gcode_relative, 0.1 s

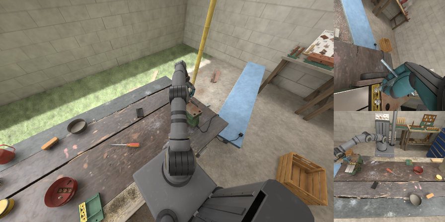R 375 -386 984, -6 27 -96, -83 -54 -10, 3, tips 13 30 104, 20 45 106, 5 46 105. Base. Head -38 52. Camera -1 111 1559, 49 -39 -78, -62 -78 0

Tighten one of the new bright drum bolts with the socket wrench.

G91 G1 X-0.2 Y0.0 Z-3.4 A-0.1 B0.0 C-0.5 S0.1
